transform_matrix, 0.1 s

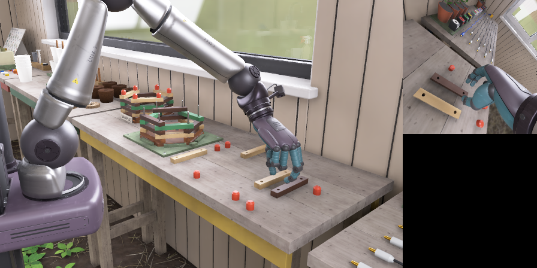R 552 -144 54, 0 0 -100, 32 -95 0, 33, tips 15 23 124, 24 71 125, 6 71 125, -10 40 66, -22 39 60. Base. Camera 91 -819 422, 34 88 -32, 93 -36 -1
matrix: 0.946 0.324 -0.001 0.552 0.324 -0.946 -0.003 -0.144 -0.002 0.002 -1.000 0.054; gripper: 0.033; thumb: 0.015 0.023 0.124; index: 0.024 0.071 0.125; middle: 0.006 0.071 0.125; ring: -0.010 0.040 0.066; little: -0.022 0.039 0.060
base: 0.000 0.000 0.000

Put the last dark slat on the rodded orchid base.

matrix: 0.946 0.324 -0.002 0.551 0.324 -0.946 -0.003 -0.143 -0.002 0.002 -1.000 0.045; index: 0.024 0.070 0.125; middle: 0.006 0.070 0.125; little: -0.021 0.039 0.060
